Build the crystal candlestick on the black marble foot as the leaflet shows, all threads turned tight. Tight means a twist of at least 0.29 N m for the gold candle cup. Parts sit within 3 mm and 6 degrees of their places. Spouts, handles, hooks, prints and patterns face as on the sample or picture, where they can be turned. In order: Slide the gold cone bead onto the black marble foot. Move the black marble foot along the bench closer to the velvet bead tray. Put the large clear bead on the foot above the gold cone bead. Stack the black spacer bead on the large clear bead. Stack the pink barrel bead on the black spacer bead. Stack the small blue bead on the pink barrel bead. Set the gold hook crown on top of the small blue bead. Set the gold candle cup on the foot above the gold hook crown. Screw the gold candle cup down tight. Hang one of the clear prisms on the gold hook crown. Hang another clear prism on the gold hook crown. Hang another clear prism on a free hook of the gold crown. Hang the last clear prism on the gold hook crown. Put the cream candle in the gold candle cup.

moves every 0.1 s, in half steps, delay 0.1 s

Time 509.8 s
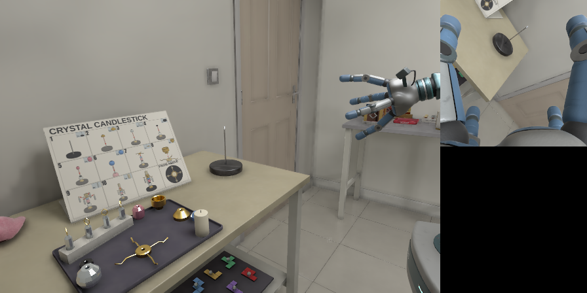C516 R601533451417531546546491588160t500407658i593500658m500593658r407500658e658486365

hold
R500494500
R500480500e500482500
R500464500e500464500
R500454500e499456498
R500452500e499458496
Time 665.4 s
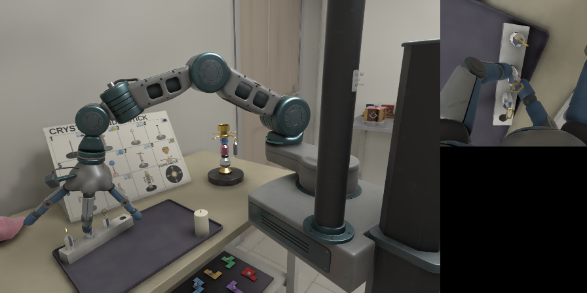C516 R416586395481598492459500591013t500485657i620500641m500516657r381500643e493502424

R508432563501480497500
R513446590501478497500
R516460606499480498500i498500501r499500499
R519468608499482498500i499500501r497500498e525488563
R521474609501482497500e527496561
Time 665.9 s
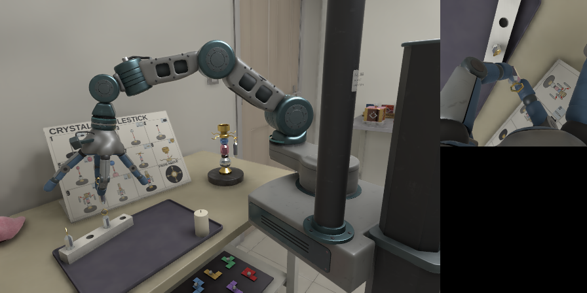C516 R419573415483598489445500583013t500485657i616500644m500516657r383500644e498496434

R523476608501480497500
R528478609499480498500
R532480608500480500500
R537482606500480500500
R543482604499480498500
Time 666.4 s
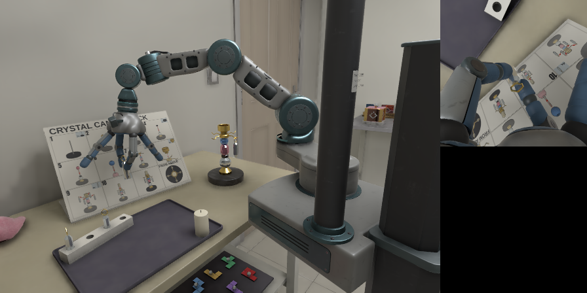C516 R427567443486598487430499572013t500485657i616500645m500516657r381500643e506493450

R547484602499480498500
R549486602500480500500
R552486601500480500500
R554486600499480498500e528502552
R558488597499480498500e526506553
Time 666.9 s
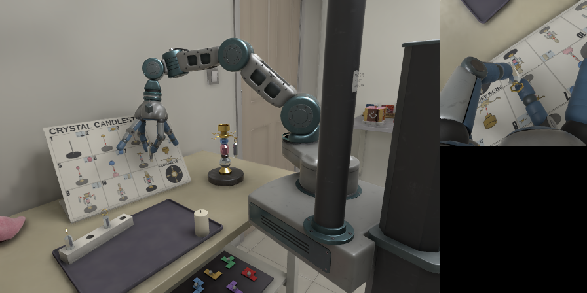C516 R440563470489598485418499557013t500485657i616500645m500516657r381500643e514492464

R559490596499480498500
R564492592500480500500
R568494589500480500500
R573494587500480500500
R576496584499480498500
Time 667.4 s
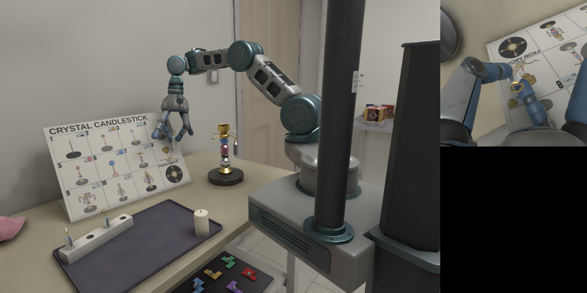C516 R457560495492598483409499541013t500485657i616500645m500516657r381500643e523492477

R581500578497480499500
R585502571497482499500
R590510556500480500500
R588518536500478500500e559522531
R565520506498484501500
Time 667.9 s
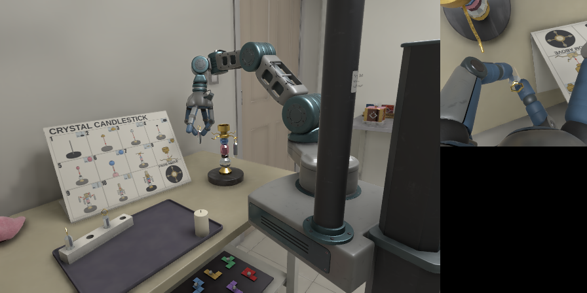C516 R480562513495598480403500523013t500485657i616500645m500516657r381500643e534492487

R535522484497492499500
R514514479499496498500
hold
hold
hold
